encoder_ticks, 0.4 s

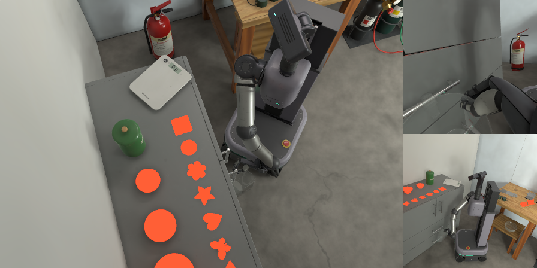R joints 54 -18 33 55 60 104 58, 383 -34 369, 80 -35 -49, -38 -92 4, 0, tips 13 33 104, 18 43 105, 3 43 105, -11 41 103. Torso joints 475. Camera 907 68 2238, -32 -18 -93, -46 89 -1
2666,1839,2423,2677,2733,3235,2708,0,13,33,104,18,43,105,3,43,105,-11,41,103,475

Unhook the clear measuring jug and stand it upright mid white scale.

2744,1859,2463,2811,2760,3288,2752,0,17,60,90,17,28,98,4,35,101,-10,35,100,475
